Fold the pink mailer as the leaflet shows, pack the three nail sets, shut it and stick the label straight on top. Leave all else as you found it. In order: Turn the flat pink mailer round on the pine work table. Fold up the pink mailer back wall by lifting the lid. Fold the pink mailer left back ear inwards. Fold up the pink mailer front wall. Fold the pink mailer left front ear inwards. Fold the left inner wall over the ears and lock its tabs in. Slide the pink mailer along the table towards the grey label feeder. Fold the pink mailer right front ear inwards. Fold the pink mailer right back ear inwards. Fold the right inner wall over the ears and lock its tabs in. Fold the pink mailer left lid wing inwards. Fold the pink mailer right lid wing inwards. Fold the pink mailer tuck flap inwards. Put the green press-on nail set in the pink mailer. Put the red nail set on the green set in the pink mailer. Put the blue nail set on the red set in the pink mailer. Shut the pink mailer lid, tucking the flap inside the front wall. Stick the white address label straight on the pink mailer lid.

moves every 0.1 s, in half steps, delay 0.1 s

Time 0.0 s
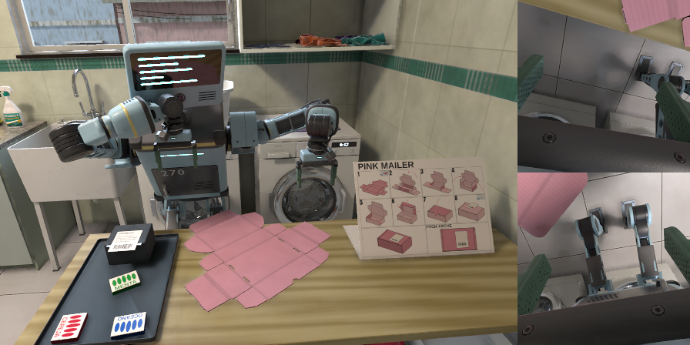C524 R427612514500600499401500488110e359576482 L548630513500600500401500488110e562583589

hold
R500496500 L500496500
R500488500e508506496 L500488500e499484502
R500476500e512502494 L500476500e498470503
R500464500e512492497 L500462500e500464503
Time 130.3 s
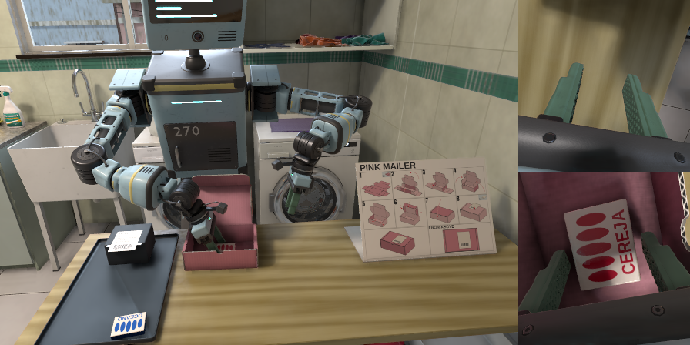C524 R467659460541591502504500400070e371592479 L522634478475596490492509599040e585571542

R497416498517500501500e497458485
R485416490517500501500e490456487
R464436471512500502500
R441464458
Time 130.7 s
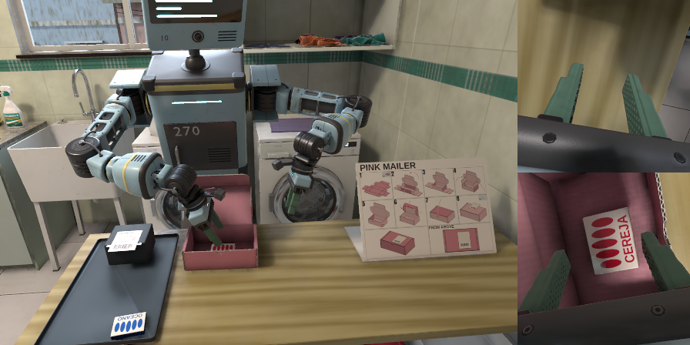C524 R466643460540591512504511401070e370585477 L522634478475596489492509599040e585571542

R419486454
R403496459
R390502469498500499500e414492521
R382506475496502499519e408490529
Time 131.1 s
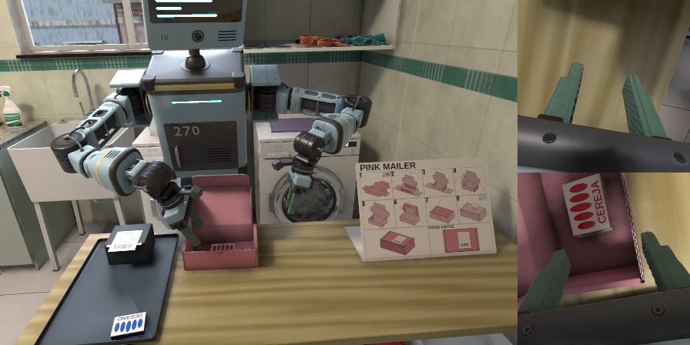C524 R450638451540591514504513401070e359582478 L522634478475596490492509599040e585571542

R393508471494510501500
R412510463496520502500
R444514448498538503500
R468514434498552503500
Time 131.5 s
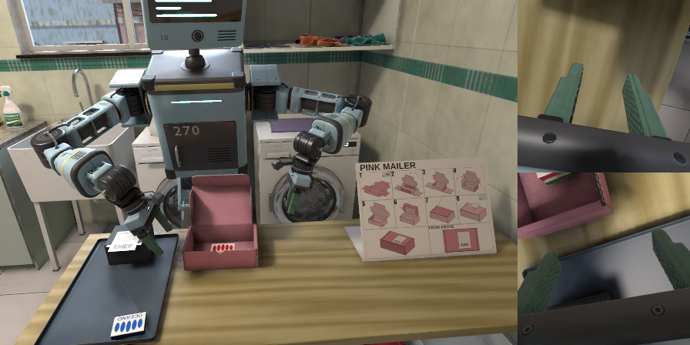C524 R428640444541591508496510401089e342581484 L522634478475596489492509599040e585571542

R483516425495560503500
R487516423495564503500e515496491
R488518424498564503500e523496487
R487516423498564503500
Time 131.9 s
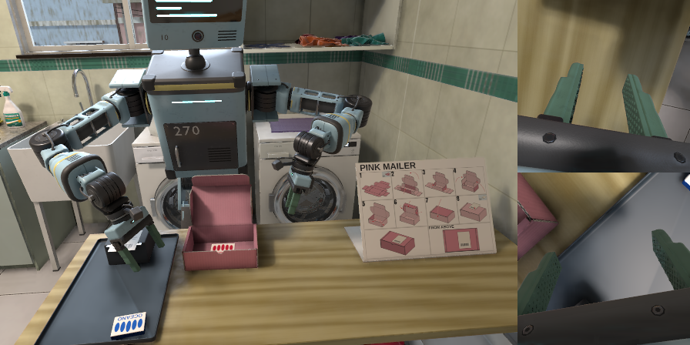C524 R422643429538592488455507411089e342581484 L522634478475596490492509599040e585571542

R487516423496564505500
R486516425495564503500
R486516428495564503500
R485516432496562505500
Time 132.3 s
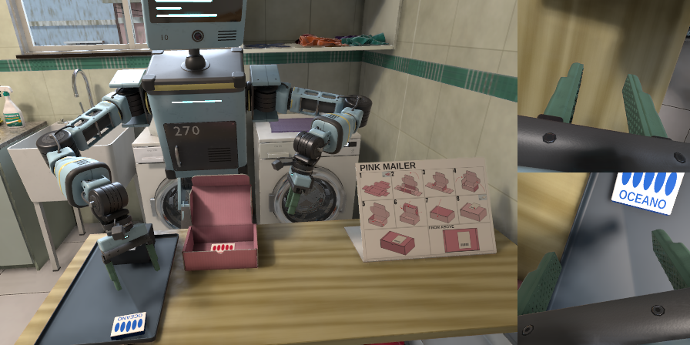C524 R420647413526592470419503441089e349582481 L522634478475596490492509599040e585571542

R488512442498552503500
R491510457498540503500
R494506475499522502500
hold
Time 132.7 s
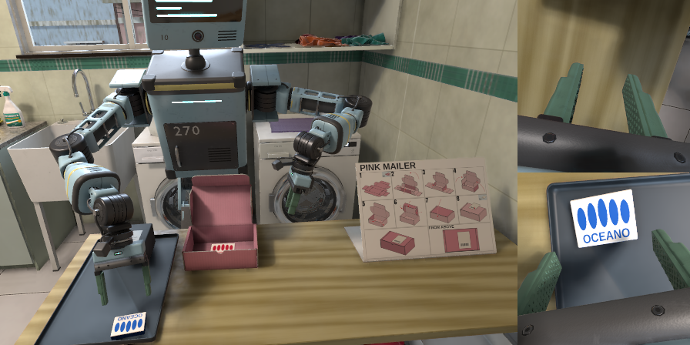C524 R417649400510592461403500476089e360583478 L522634478475596490492509599040e585571542

hold
hold
R501512496
R505526491
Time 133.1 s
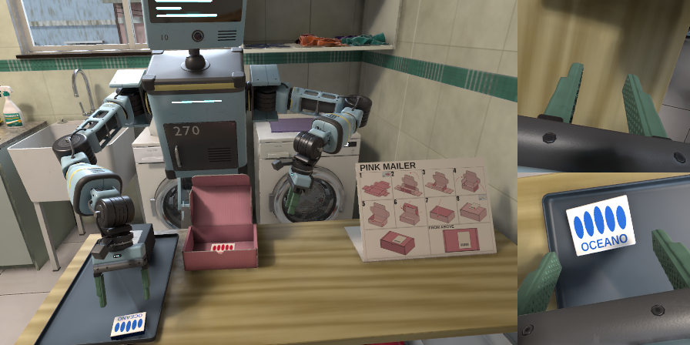C524 R417650399509591461402500479089e362583478 L522634478475596489492509599040e585571542

R506536487500498500500e528512497
R505540484e532512498
R505536484
R504532488
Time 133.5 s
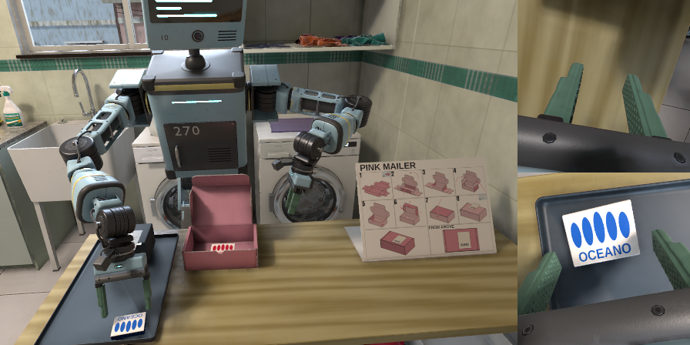C524 R417656396509591461402500478089e367586477 L522634478475596490492509599040e585571542

R503524490
R501518493
hold
R498502499
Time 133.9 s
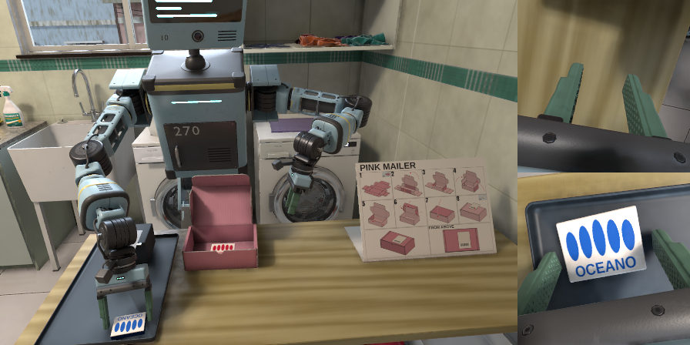C524 R418662394509592461402500478089e373589478 L522634478475596490492509599040e585571542

R500500500
R500500500500500500497
hold
R500500500500500500497
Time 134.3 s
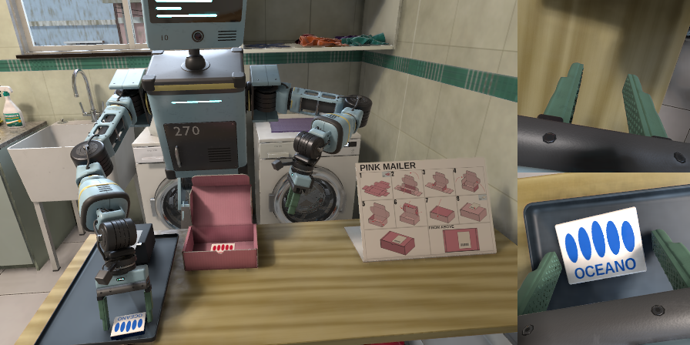C524 R418662394509591461402500478086e373589478 L522634478475596489492509599040e585571542

hold
R500500500500500500497
hold
R500500500500500500497
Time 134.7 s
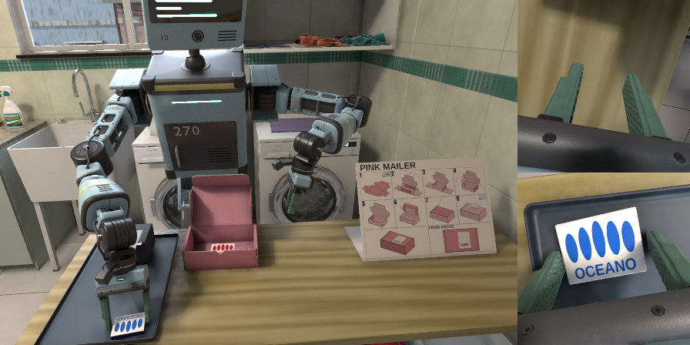C524 R418662394509591461402500478080e373589478 L522634478475596490492509599040e585571542

hold
R500500500500500500497
hold
R500500500500500500497
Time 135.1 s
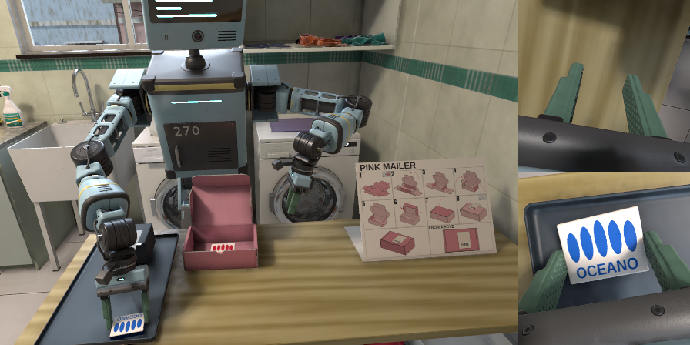C524 R418662394509591461402500478074e373589478 L522634478475596490492509599040e585571542

hold
hold
R500500500500500500496
R500500500500500500509
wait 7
R499478494
R499456492500498500500
R501442498500490500500
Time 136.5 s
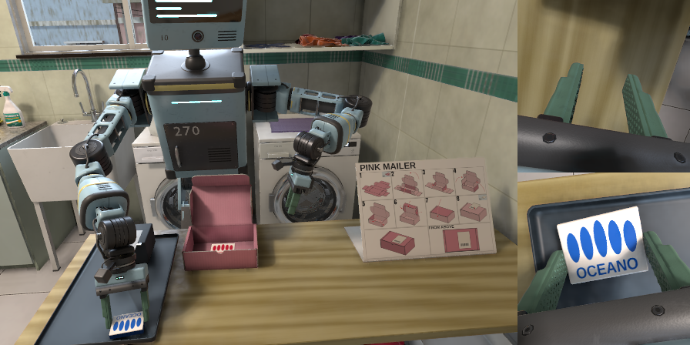C524 R418659393509591460402500478074e373588478 L522634478475596490492509599040e585571542

R503446515501480498500
R507452539501464498500
R510468564502450497500e426484510
R512478578504440495500
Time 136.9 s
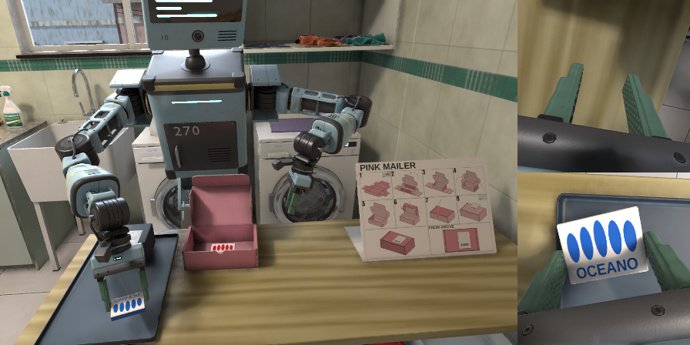C524 R419649399517592464409501459074e364583477 L522634478475596490492509599040e585571542

R513482587505436497500
R512484591505436497500
R512484591505436497500
R512484591504434495500
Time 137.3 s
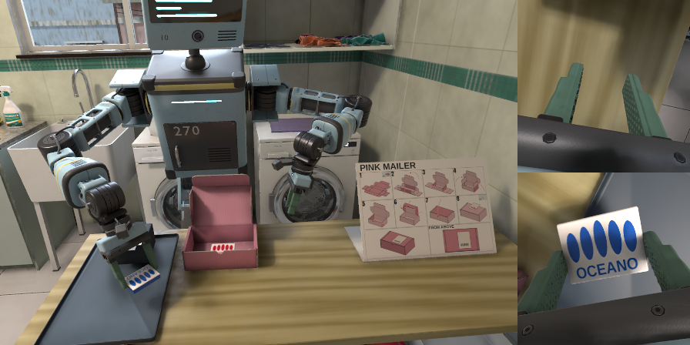C524 R422645417533592479437505423074e349582481 L522634478475596490492509599040e585571542

R512486591504434495500e467494512
R512486591505436497500
R514484588504438498500
R532486576504448498500
